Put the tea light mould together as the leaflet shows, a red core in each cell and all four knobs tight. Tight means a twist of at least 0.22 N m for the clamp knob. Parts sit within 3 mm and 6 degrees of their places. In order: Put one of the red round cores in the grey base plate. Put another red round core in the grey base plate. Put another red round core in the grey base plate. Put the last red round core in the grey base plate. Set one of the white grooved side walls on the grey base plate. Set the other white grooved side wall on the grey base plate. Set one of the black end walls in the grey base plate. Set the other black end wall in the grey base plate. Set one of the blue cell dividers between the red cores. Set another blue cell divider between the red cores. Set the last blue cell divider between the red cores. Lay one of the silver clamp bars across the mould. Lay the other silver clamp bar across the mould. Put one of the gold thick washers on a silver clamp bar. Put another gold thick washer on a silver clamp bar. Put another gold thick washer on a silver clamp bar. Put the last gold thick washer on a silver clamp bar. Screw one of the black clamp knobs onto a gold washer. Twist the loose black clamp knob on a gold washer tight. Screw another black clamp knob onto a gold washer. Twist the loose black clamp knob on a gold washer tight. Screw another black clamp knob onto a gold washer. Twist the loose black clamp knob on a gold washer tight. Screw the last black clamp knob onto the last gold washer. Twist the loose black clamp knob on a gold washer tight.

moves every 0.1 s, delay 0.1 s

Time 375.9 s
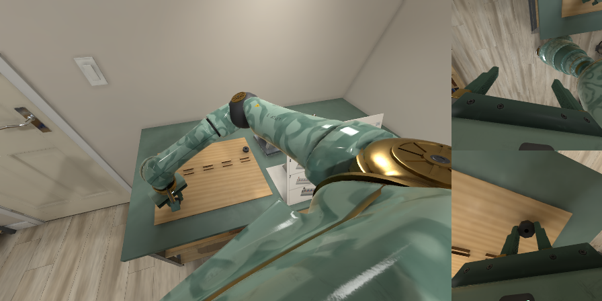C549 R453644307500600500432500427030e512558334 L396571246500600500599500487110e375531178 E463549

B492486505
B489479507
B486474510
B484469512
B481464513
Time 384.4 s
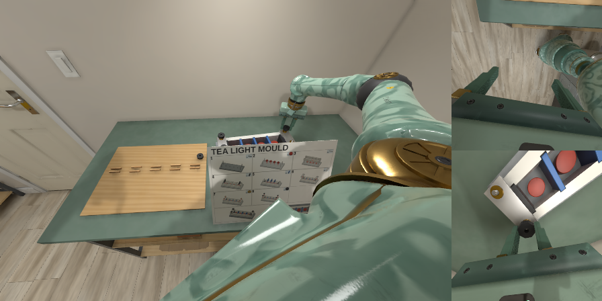C549 R576628397501600499408501539030e591545332 L396571246500600500599500487110e375531178 E463549

R499500500500553500500
R498500500500554500500
R498500500500554500500e498496502
R498500501500553501500
R498500501500553501500
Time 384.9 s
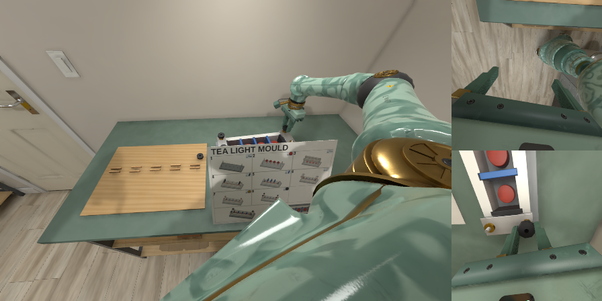C549 R576628397501600499482501598030e590544332 L396571246500600500599500487110e375531178 E463549

R498500501500553500500
R498500501500553500500
R498500502500553501500
R498500502500554501500e497496502
R498500502500554500500
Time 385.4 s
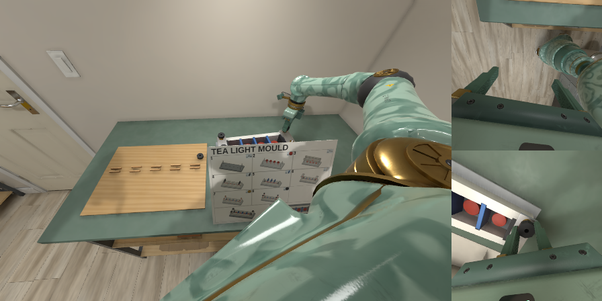C549 R576628397501600499571500570030e590544332 L396571246500600500599500487110e375531179 E463549

R498500502500553501500
R498500502500553501500
R499500503500553500500
R499500503500553501500
R499500503500554501500
